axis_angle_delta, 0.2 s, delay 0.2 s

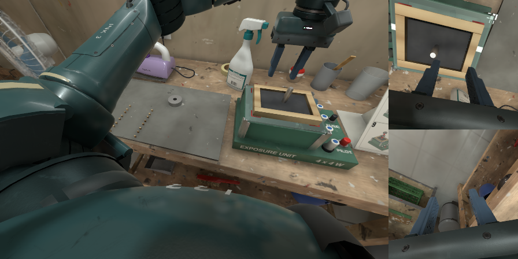R 289 -366 163, 1 -1 -100, 49 87 -1, 50. L 524 77 218, 0 0 -100, -38 93 0, 43. Base. Head 36 50. Camera 91 45 430, 52 38 -77, 59 -81 0

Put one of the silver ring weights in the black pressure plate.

right position: 0.0 0.0 0.0
left position: -2.1 8.6 -4.2; rotation: 0.56 0.66 -0.50 0.4; gripper: 7.2
base: 0.0 0.0 0.0
head: -0.2 0.0
